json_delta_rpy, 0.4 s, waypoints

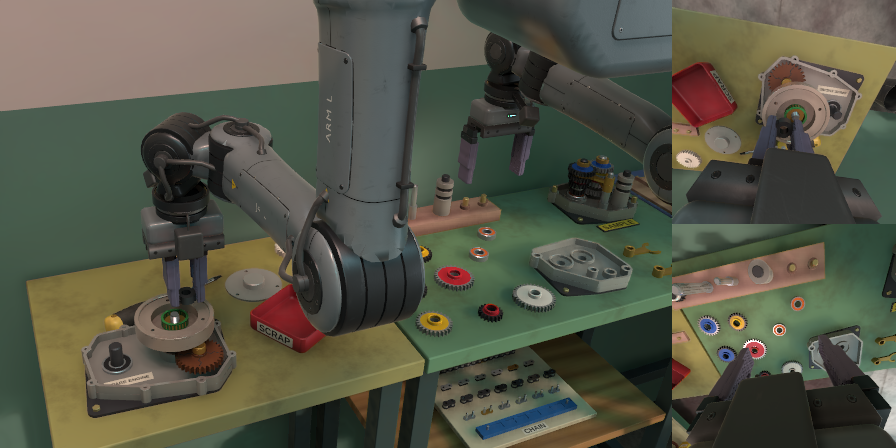R 429 -220 156, 0 0 -100, 0 -100 0, 94. L 324 332 107, 0 0 -100, 3 100 0, 23. Base. Camera -480 511 682, 78 -38 -50, -41 -91 5

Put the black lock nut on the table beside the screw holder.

{"right": {"position": {"x": -0.2, "y": -0.4, "z": 0.3}}, "left": {"position": {"x": 16.1, "y": -91.4, "z": 9.1}, "rotation": {"roll": -0.3, "pitch": 0.0, "yaw": -30.8}, "grip": 0.00}, "base": {"forward": 0.0, "left": 0.1, "turn_left": 0.0}}
